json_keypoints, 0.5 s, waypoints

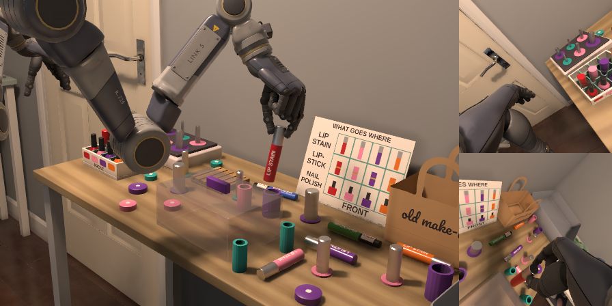R 443 -390 237, -10 3 -99, 31 -95 -5, 7, tips 15 32 124, 16 63 126, 7 45 63, -10 42 56, -22 41 51. L 382 378 192, 0 0 -100, -100 0 0, 96, tips 15 12 123, 21 -106 124, 4 -106 125, -13 -107 122, -28 -104 102. Base. Camera -341 -1016 539, 68 65 -33, 70 -72 2
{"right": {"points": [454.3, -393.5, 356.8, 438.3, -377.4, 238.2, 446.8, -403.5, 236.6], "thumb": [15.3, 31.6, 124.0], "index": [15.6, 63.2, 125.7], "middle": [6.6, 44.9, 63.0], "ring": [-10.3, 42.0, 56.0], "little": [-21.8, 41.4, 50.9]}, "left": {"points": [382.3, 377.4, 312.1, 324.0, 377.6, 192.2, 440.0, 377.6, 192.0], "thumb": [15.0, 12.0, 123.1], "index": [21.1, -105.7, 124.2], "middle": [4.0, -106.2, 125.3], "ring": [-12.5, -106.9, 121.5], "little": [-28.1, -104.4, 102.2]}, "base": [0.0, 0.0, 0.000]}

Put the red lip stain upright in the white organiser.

{"right": {"points": [464.5, -265.5, 359.4, 449.9, -253.2, 240.6, 461.3, -269.6, 239.1], "thumb": [16.1, 40.4, 121.5], "index": [17.1, 54.5, 122.7], "ring": [-10.2, 43.6, 55.4], "little": [-21.4, 41.5, 50.7]}, "left": {"points": [382.5, 378.2, 311.9, 324.2, 378.2, 192.0, 440.2, 378.2, 191.8]}}
